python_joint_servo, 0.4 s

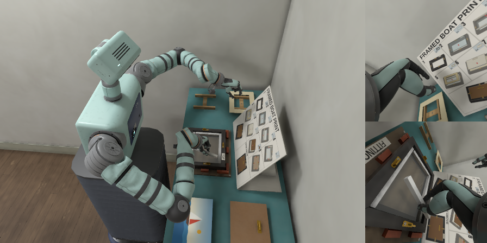R joints 56 27 -66 120 52 -91 46, 387 44 61, 36 -14 -92, 36 93 0, 0, tips 13 30 104, 13 49 106, 6 37 53. L joints 49 72 -35 129 64 -100 103, 512 277 222, 34 6 -94, -92 -19 -34, 12, tips 13 -22 104, 12 -57 106, 5 -36 62. Torso joints 282. Base. Camera 404 -717 1017, -12 70 -70, 99 12 -4
right.servo_j([0.980, 0.476, -1.159, 2.099, 0.907, -1.594, 0.804])
right.gripper.move(0.000)
right.move_thumb(0.013, 0.030, 0.104)
right.move_index(0.013, 0.049, 0.106)
right.move_middle(0.006, 0.037, 0.053)
left.servo_j([0.857, 1.257, -0.608, 2.243, 1.115, -1.754, 1.805])
left.gripper.move(0.012)
left.move_thumb(0.013, -0.022, 0.104)
left.move_index(0.012, -0.057, 0.106)
left.move_middle(0.005, -0.036, 0.062)
torso.move(0.282)
base.move(0.000, 0.000, 0.000)

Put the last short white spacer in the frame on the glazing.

right.servo_j([0.964, 0.481, -1.168, 2.087, 0.887, -1.554, 0.778])
right.move_thumb(0.014, 0.044, 0.100)
right.move_index(0.015, 0.036, 0.100)
left.move_thumb(0.013, -0.022, 0.105)
left.move_index(0.012, -0.056, 0.106)
